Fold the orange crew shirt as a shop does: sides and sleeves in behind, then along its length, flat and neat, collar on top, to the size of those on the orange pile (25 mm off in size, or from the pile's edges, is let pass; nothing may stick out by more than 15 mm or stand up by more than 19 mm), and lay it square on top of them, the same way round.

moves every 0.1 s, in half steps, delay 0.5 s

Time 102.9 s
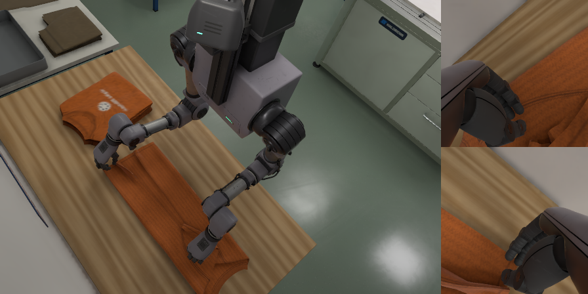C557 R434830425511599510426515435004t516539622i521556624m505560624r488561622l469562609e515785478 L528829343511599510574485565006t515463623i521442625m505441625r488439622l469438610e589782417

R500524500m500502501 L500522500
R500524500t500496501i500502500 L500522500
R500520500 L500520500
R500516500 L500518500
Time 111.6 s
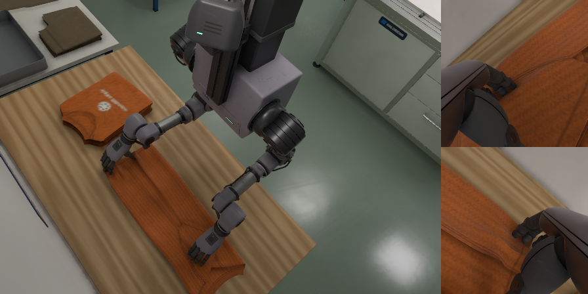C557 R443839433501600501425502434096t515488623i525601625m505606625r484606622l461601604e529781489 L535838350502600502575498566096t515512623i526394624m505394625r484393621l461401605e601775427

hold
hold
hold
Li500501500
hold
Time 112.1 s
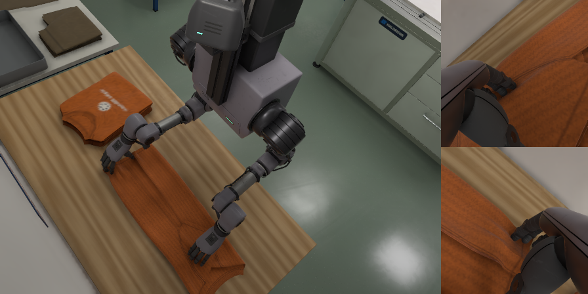C557 R443839433501600501425502434096t515488623i525597626m505606625r484606622l461601604e529781489 L535838350502600502575498566096t515512623i526394624m505394625r484393621l461401605e601775427

Rm500501501
Lm500501501
Li500502500
Rm500501500 Li500503501
Li500504501
Li500504501
Li499505501m500501500
Li499505501
Li499505502
Li499505502
Rm500501499
Li500504501
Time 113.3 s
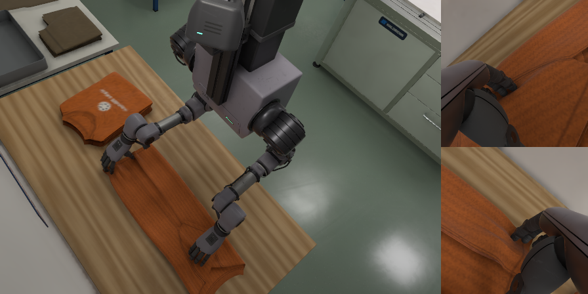C557 R443839433501600501425502434096t515488623i525597626m505606626r484606622l461601604e529781489 L535838350502600502575498566096t515512623i525399625m505394626r484393621l461401605e601775427

Li500503500
Li500502500
Rm500501500 Li500501500
Li500499500
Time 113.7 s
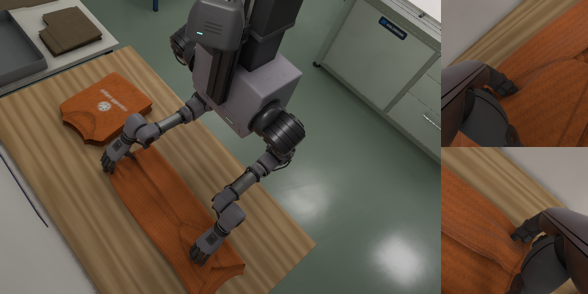C557 R443839433501600501425502434096t515488623i525597626m505606626r484606622l461601604e529781489 L535838350502600502575498566096t515512623i525403627m505394625r484393621l461400604e601775427

Li500501500
Ri500498500 Li500501500
Li500501500
Rm500501501
Ri500498501
Ri500497501
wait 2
Lm500500499
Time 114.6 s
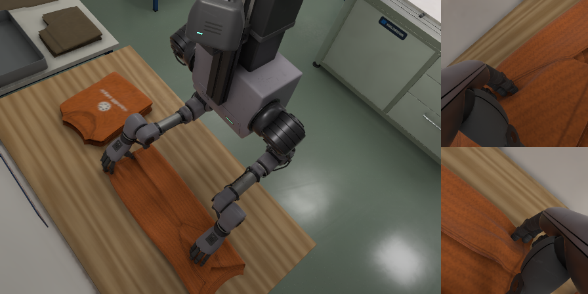C557 R443839433501600501425502434096t515488623i525597626m505607625r484606622l461601604e529781489 L535838350502600502575498566096t515512623i525403626m505394625r484393621l461400604e601775427

Rm500500499
Ri500498500
hold
Ri500499500 Lm500501501
Li500502500
Ri500498501
hold
Ri500497501 Li500502501
Ri500498500m500500501 Li500503501
hold
Ri500499500
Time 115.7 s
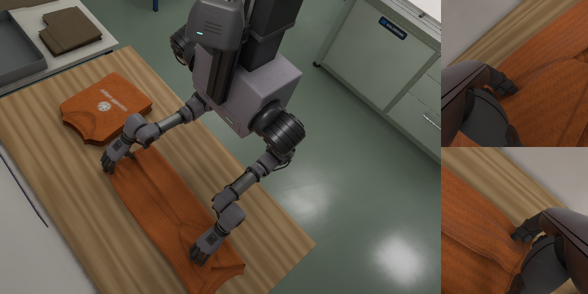C557 R443839433501600501425502434096t515488623i525597626m505607625r484606622l461601604e529781489 L535838350502600502575498566096t515512623i525403626m505394625r484393621l461400604e601775427

Lm500500501
Ri500499500
hold
hold
hold
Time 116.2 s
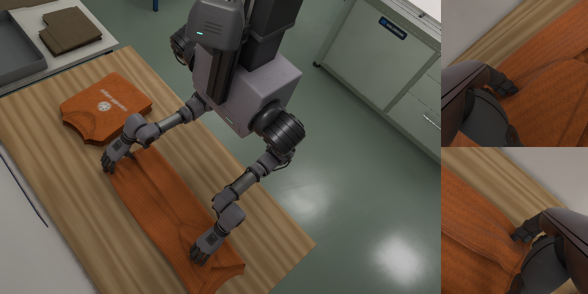C557 R443839433501600501425502434096t515488623i525597626m505606626r484606622l461601604e529781489 L535838350502600502575498566096t515512623i525404627m505394626r484393621l461400604e601775427

hold
Ri500498501
Rm500501500 Lm500500499
Ri500497501 Li500502500
Ri500498500m500500499
Lt499509496i499508502
Ri500499500 Lt498514493
Ri500499500 Lt498512494
hold
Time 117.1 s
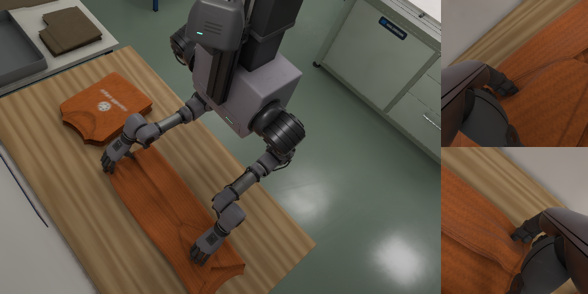C557 R443839433501600501425502434096t515488623i525596627m505606626r484606622l461601604e529781489 L535838350502600502575498566096t515512623i525404626m505394625r484393621l461400604e601775427

hold
hold
Ri500498501m500500501
hold
hold
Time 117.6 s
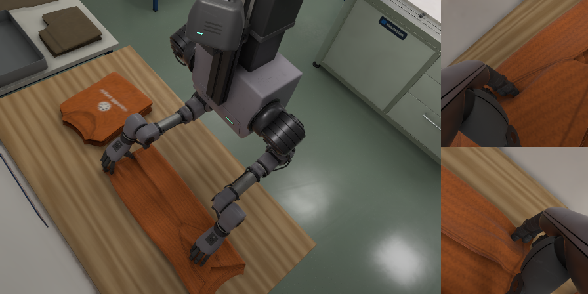C557 R443839433501600501425502434096t515488623i525597626m505606625r484606622l461601604e529781489 L535838350501600502575498566096t514525617i525407628m505394625r484393621l461399604e601775427

hold
hold
Ri500499500
Ri500500499
Ri500501499
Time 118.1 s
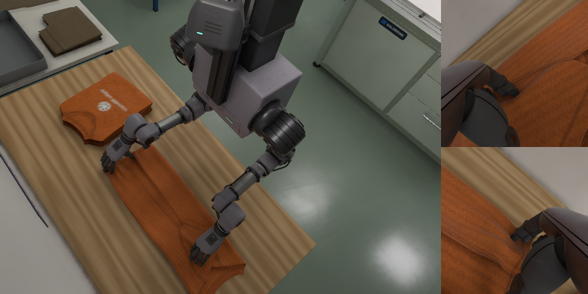C557 R443839433501600501425502434096t515488623i525596627m505606625r484606622l461601604e529781489 L535838350501600502575498566096t513526616i525407628m505394625r484393621l461399604e601775427

L502500502
R502490500i500500501 L504490502
R502476500i500498501 L504478502500500500500
R500464500500500500500i500501500 L502466500
R498460502i501506498 L500460500
R498454500498500502500i501509498 L500456502498500502500
R500452500 L502454502
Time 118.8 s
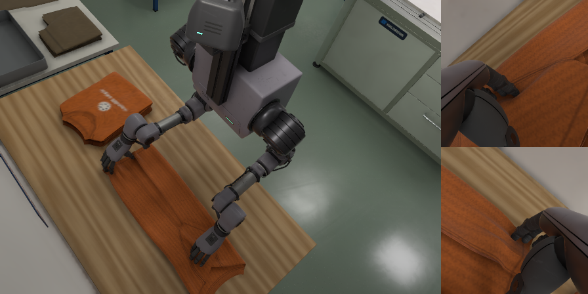C557 R443839433501600501425502434096t515488623i525598626m505607625r484606622l461601604e529781489 L535838350502600502575498566096t513526616i524409628m505394625r484393621l461399604e601775428

R502454500 L504456502
R500456500 L502456500
R500464500 L500464500
R500472500 L500472502498500502500
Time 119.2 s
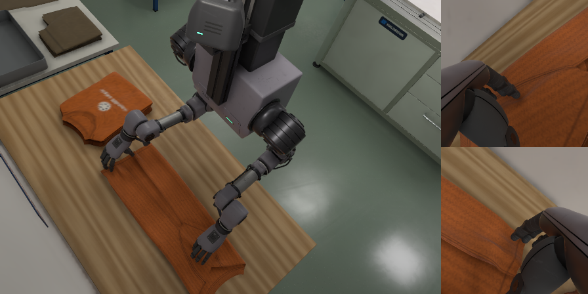C557 R443832433501600501425502434096t515488623i525599626m505606626r484606622l461601604e530781489 L536832350501600502575498566096t513526616i524412629m505394625r484393621l461399604e601775429

R500484500 L500484500
R500494500 L500494500500500500500
R500500500498500500500
L500500500
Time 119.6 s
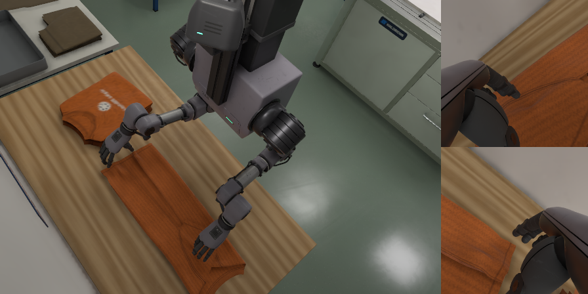C557 R443821433500600500425501434096t515488623i526605624m505606626r484606622l461601604e531780487 L536821350500600500575499566096t513526616i524412629m505394625r484393621l461399604e600774431

hold
R500500500
hold
hold
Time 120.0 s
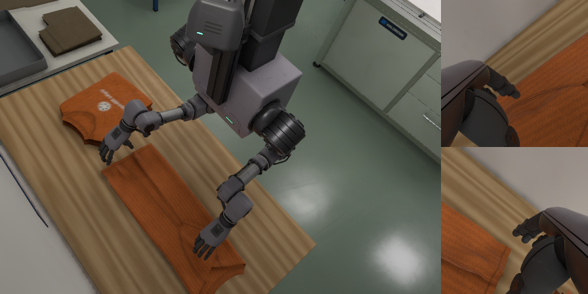C557 R443818433500600500425500434096t515488623i526605624m505606626r484606622l461601604e531781487 L536818350500600500575500566096t513526616i524412629m505394625r484393621l461399604e600773432

hold
hold
hold
hold
hold
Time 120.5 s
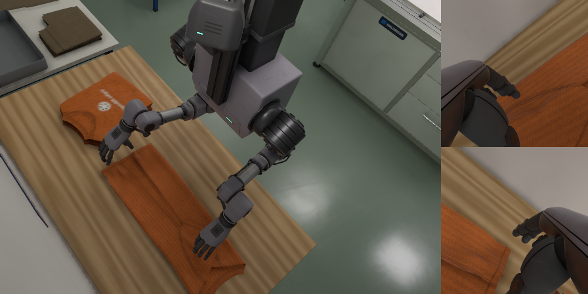C557 R443818433500600500425500434096t515488623i526605624m505606626r484606622l461601604e531781487 L536818350500600500575500566096t513526616i524412629m505394625r484393621l461399604e600773432

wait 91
B500508500
B500523500
R504502494500500500500 B500539500
R508502492 B500549500
B500550500
B500545500
B499532500
B499515500
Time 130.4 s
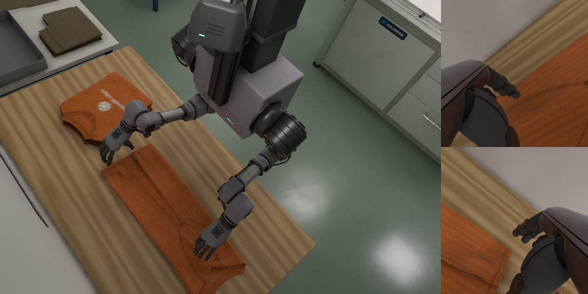C557 R446818429500600500425500434096t515488623i526605624m505606626r484606622l461601604e536781480 L539818347500600500575500566096t513526616i524412629m505394625r484393621l461399604e605773426

hold
hold
hold
hold
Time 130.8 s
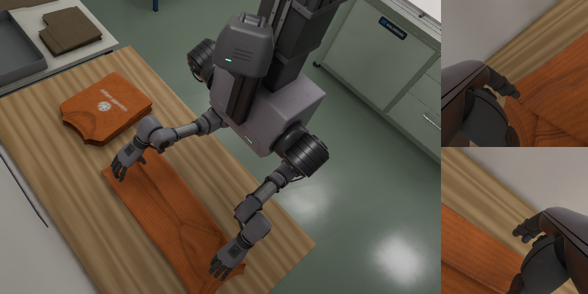C557 R460818414500600500425500434096t515488623i526605624m505606626r484606622l461601604e547780468 L553818331500600500575500566096t513526616i524412629m505394625r484393621l461399604e616773413

hold
hold
hold
hold
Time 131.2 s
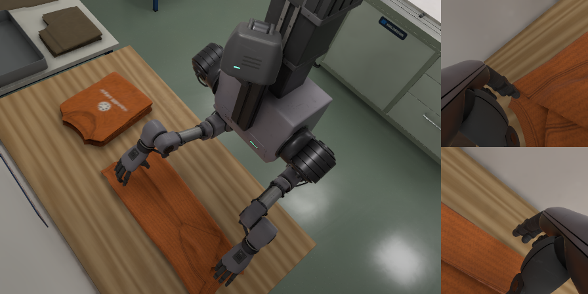C557 R462818412500600500425500434096t515488623i526605624m505606626r484606622l461601604e550780466 L555818329500600500575500566096t513526616i524412629m505394625r484393621l461399604e619773411

hold
hold
hold
hold
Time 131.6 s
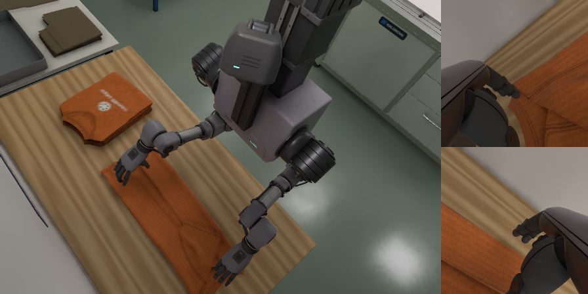C557 R462818412500600500425500434096t515488623i526605624m505606626r484606622l461601604e550780466 L555818329500600500575500566096t513526616i524412629m505394625r484393621l461399604e619773411

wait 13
R502508506t500506501i499495501m500497500r500497500l501497501 L496504502t502484507i501489497m500504500r500504500l501503501
R502514510i499494501m500495500r500495500l501496502 L492506502t502482508m500506500r501506500l501504502
R502510508t500505501r500495500 Lm500506500r501506500
Rm500496500r500496500 L498502500t500492503i500496499m500501501
Rm500497500 Lt500493502i500502501m500502501
Lt500499500i500500499m500501500
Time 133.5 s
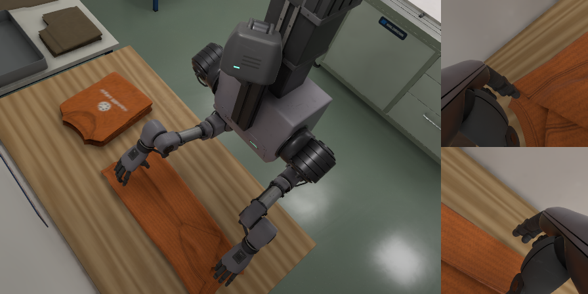C557 R462818412500600500425500434096t515489623i526604625m505606626r484605622l461600604e550780466 L555818329500600500575500566096t514523618i524410628m505395625r484394621l461400604e618773411

Lt500499500i500501500m500501500
Lt500493501i500503500m500502500
R500502502 L498504500500506500500t500500499i500499500m500500499
R500506506 L492510500500514500500m500500499
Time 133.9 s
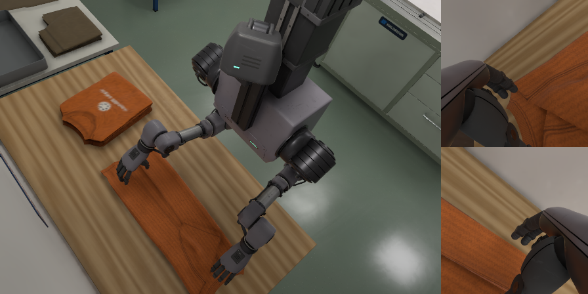C557 R463820413500600500425500434091t515494624i525599625m505601626r484600622l462595607e550780468 L554819329500600500575500566093t515508624i525401626m505399625r484400621l462405607e617773411

R502512508 L488512498500520500500t500504499m500499500
R502514510 L486514498500522500500
R502514512 L488516498500524500500
R504516514500500502500 L488516498500524500500
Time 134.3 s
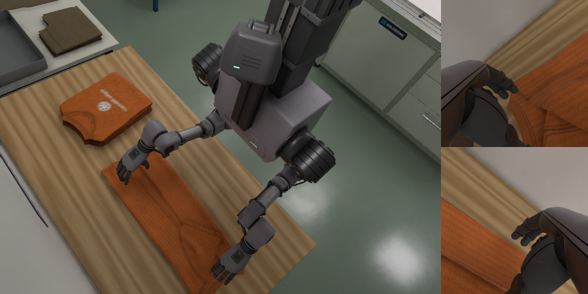C557 R463820413500600500425500434090t515494624i525599625m505599626r485599622l462595607e550780468 L554819329500600500576500565084t515502625i525403626m505401625r484400621l462405607e618774411

R504518514 L488514496500522500500
R504520514 L488514496500522500500
R502520514498500500500 L486516502500520500500
R504520514 L482516508500518502500
